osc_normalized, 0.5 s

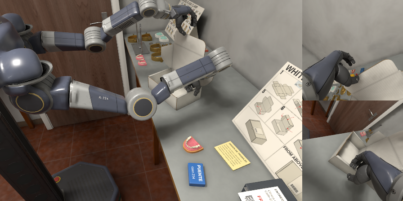R 639 -258 91, 15 3 -99, -3 100 3, 24, tips 15 27 124, 21 66 125, 4 66 125, -12 67 122, -27 69 110. L 725 -105 310, 50 2 -87, -87 -3 -50, 42, tips 15 -19 124, 24 -76 125, 6 -75 125, -10 -41 66, -22 -39 59. Base. Camera 123 -757 598, 40 67 -62, 84 -54 -3

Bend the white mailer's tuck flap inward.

[0.000, 0.000, 0.000, 0.000, 0.000, 0.000, 0.35, 0.000, 0.000, 0.000, 0.000, 0.000, 0.000, 0.000, 0.000, 0.000, 0.000, 0.000, 0.000, 0.000, 0.000, 0.000, -0.014, 0.000, -0.227, 0.000, 0.000, 0.000, 0.48, 0.001, -0.013, 0.001, 0.002, 0.041, 0.000, 0.000, 0.047, 0.002, 0.000, -0.001, 0.009, 0.000, 0.001, 0.006, 0.000, 0.000, 0.000]
